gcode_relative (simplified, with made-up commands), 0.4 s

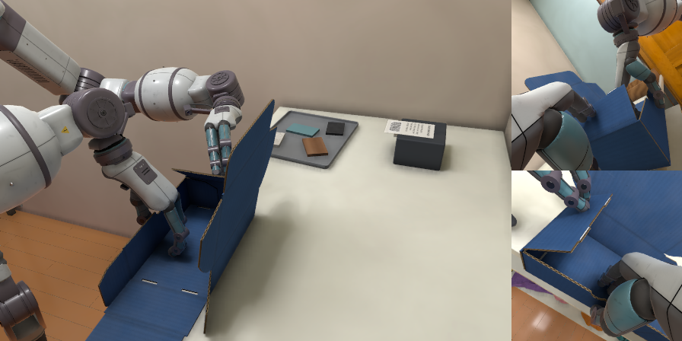R 474 355 844, -27 -15 -95, 85 44 -31, 44, tips 25 64 147, 30 130 153, 4 127 154. L 469 547 880, 53 -37 -76, -60 47 -65, 119, tips 22 14 152, 30 -129 154, 6 -131 154. Base. Camera 1113 106 1370, -65 54 -53, 66 75 -5

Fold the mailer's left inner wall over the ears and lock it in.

T1 G91 G1 X0.0 Y0.0 Z0.0 A0.0 B0.0 C0.0 S29.3
T2 G91 G1 X7.4 Y2.3 Z-4.2 A-0.1 B0.9 C-6.6 S119.0
